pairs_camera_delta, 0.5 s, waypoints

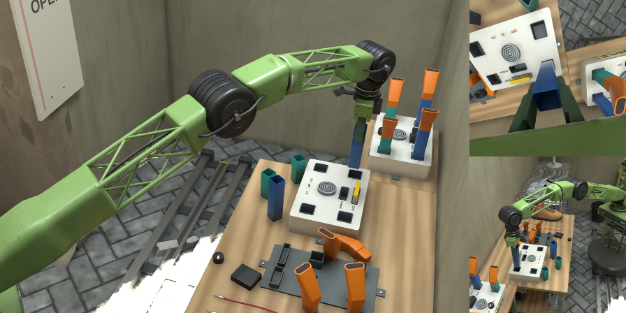R 357 -55 1540, -1 81 59, 31 -55 77, 33. Base. Camera 1049, 1 -81 -58

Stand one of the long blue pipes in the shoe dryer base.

position x=+8 y=+13 z=+7 rotation rx=-0.1 ry=+0.1 rz=-0.3 grip=-10 | base forward=+0 left=+0 turn_left=+0.0
